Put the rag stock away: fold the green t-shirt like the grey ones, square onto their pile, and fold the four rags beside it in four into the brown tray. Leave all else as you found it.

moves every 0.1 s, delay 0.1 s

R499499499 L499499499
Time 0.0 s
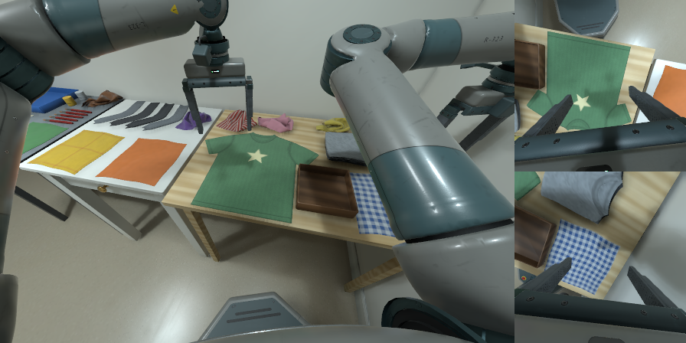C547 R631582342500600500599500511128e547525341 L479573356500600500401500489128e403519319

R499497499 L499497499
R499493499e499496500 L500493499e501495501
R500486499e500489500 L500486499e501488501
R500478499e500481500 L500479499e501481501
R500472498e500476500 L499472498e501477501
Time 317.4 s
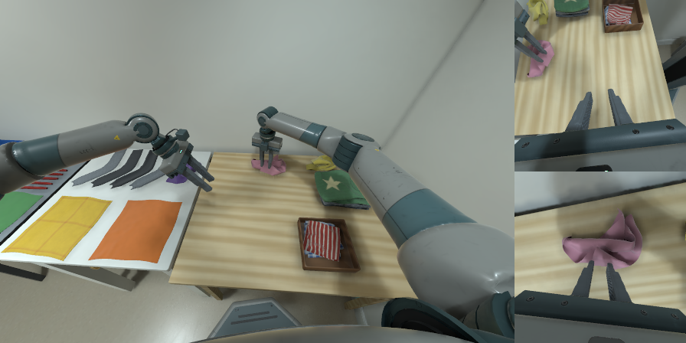C547 R513657402500600500592499462028e573582341 L460623345551586497500496400036e360564294

R500516500 L497500496
R500512499 L498500497501502499500
R500505499501501500500
R501502499
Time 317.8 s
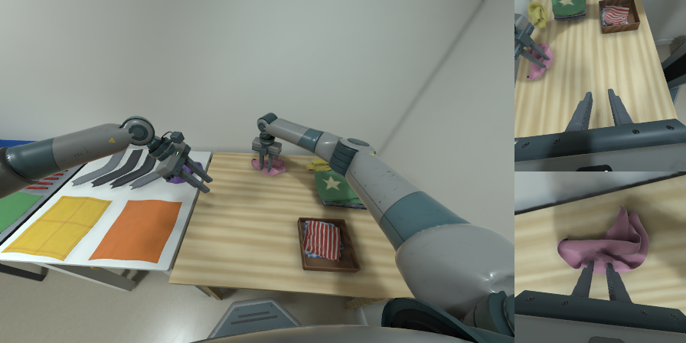C547 R513663402500600499592500460028e571586340 L458623344553585497497498400036e358565291

hold
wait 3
R502499499 L502499499
hold
hold
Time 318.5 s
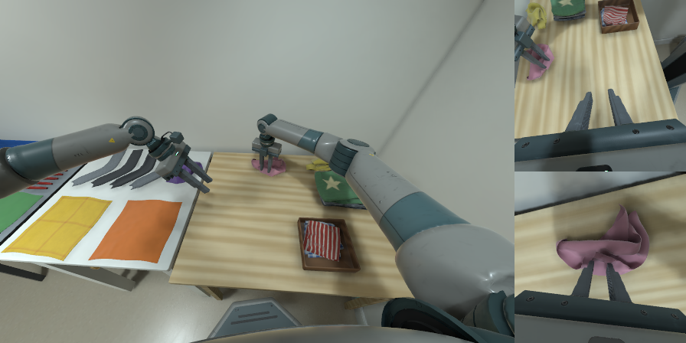C547 R513663402500600500591500459028e571586340 L458623344553585497497498400036e358565291

R502499499 L502499499
hold
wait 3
R500500499
R500501499
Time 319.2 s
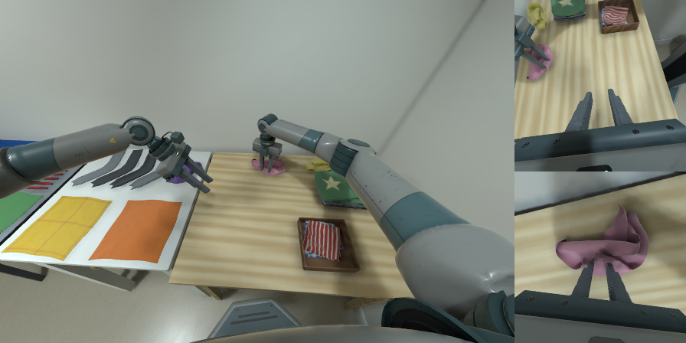C547 R513663402500600500591500459028e571586340 L459623344553585497497498400036e358565291

hold
hold
R501500499
R501501499
hold
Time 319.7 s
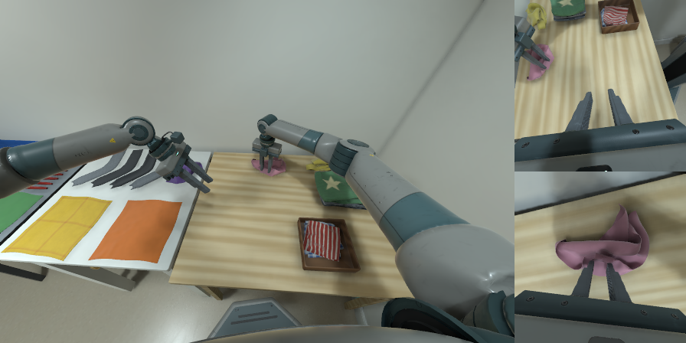C547 R513664402500600500591500459028e571586340 L459623344553585497497498400036e358565291

hold
R501500499
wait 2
R501500499500500500494
hold
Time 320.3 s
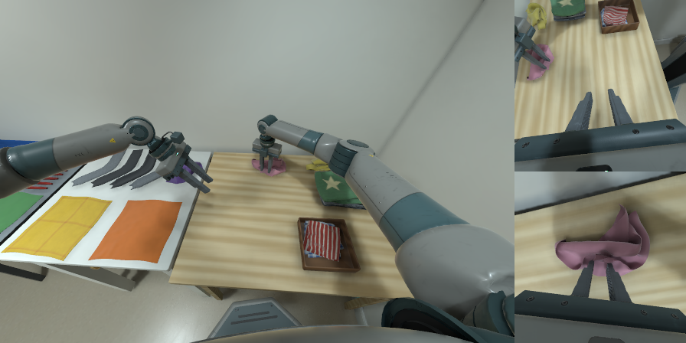C547 R513664402500600500591500459028e571587340 L459623344553585497497498400036e358565291

R501501499
R501501499500500500494
hold
R501500498500500500494
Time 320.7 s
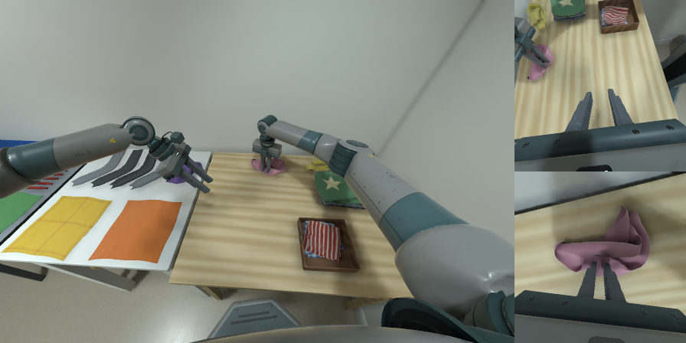C547 R513665403500600500591500459016e571587340 L459623344553585497497498400036e358565291

R501501498
R501501499500500500497
hold
R500501499500500500497
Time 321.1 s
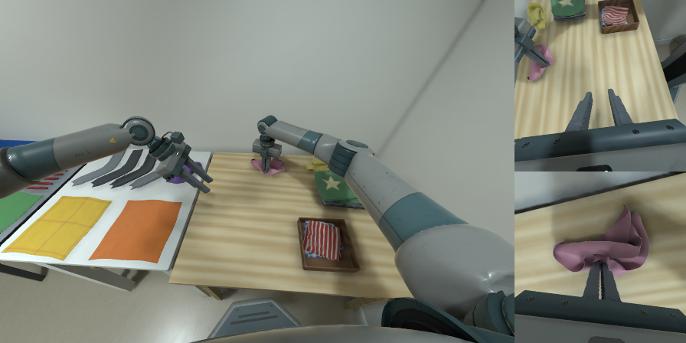C547 R513665403500600500591500459005e571587340 L459623344553585497497498400036e358565291

hold
hold
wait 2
R501501499500500501504
hold
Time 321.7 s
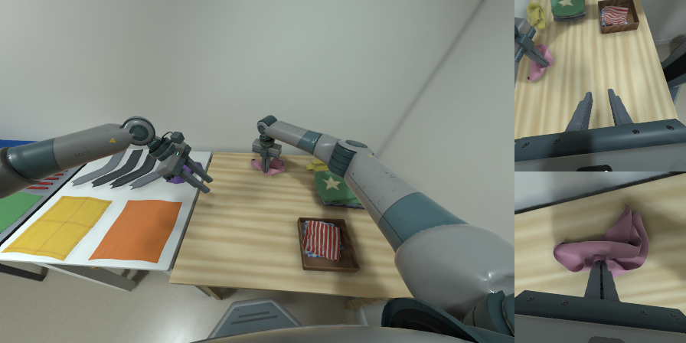C547 R513665403500600500591500459003e570587340 L459623344553585497497498400036e358565292

hold
R501501499500500500500
hold
hold
hold
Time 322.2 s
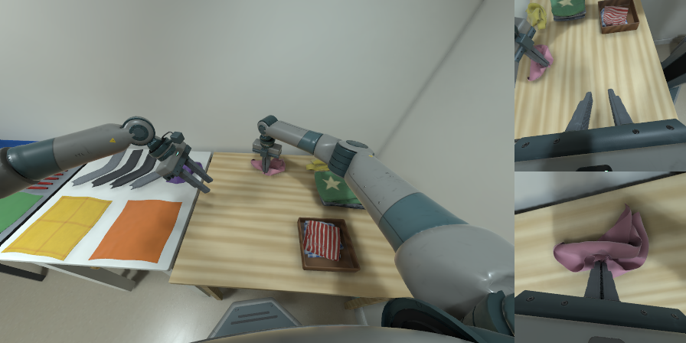C547 R513665403500600500591500459003e570587340 L459623344553585497497498400036e358565292

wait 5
R501497499
R501495498500499500500
R501489498500498500500
R501483497500497500500
